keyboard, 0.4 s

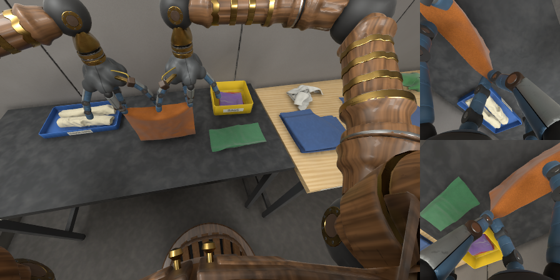R -77 414 477, 0 100 1, -32 -1 95, 0, tips 0 -5 181, 115 0 177, 0 13 183, -115 0 177. L -315 415 441, 0 100 1, 32 1 -95, 0, tips 0 7 180, 116 0 177, 1 -7 183, -115 0 177. Base. Head -10 54. Camera 650, 0 81 58, 100 0 0

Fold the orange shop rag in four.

R> d6 f30 s33 L> d5 f30 s34
